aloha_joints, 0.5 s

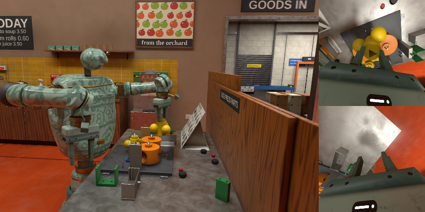R joints 113 56 -108 80 -115 109 2, 521 -404 1100, 0 -1 -100, -25 -97 1, 54. L joints 102 41 -84 105 -125 123 20, 454 184 1125, 0 1 -100, -3 -100 -1, 41. Torso joints 375. Base. Camera 1160 -867 1418, -56 81 -17, 82 57 2
[1.779, 0.719, -1.469, 1.831, -2.186, 2.146, 0.347, 0.37, 1.976, 0.979, -1.878, 1.397, -2.013, 1.901, 0.037, 0.49, 0.375, 0.000, 0.000, 0.000]

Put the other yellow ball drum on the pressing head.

[1.727, 0.508, -1.374, 2.037, -2.187, 2.191, 0.594, 0.28, 1.977, 0.981, -1.878, 1.399, -2.013, 1.901, 0.037, 0.49, 0.375, 0.000, 0.000, 0.000]
